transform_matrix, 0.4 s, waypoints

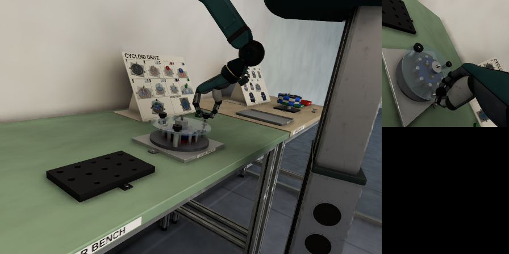R 299 0 107, 4 -17 -98, 98 21 0, 19, tips 15 27 124, 24 62 126, 7 60 125. Base. Camera 16 809 297, 36 -89 -27, -91 -41 12
matrix: -0.204 0.978 0.038 0.299 0.963 0.207 -0.173 0.000 -0.177 0.001 -0.984 0.107; gripper: 0.019; thumb: 0.015 0.027 0.124; index: 0.024 0.062 0.126; middle: 0.007 0.060 0.125
base: 0.000 0.000 0.000

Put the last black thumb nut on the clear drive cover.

matrix: -0.204 0.978 0.038 0.300 0.963 0.208 -0.171 0.000 -0.175 0.002 -0.985 0.105; gripper: 0.005; thumb: 0.017 0.040 0.121; index: 0.023 0.055 0.124; middle: 0.006 0.054 0.123
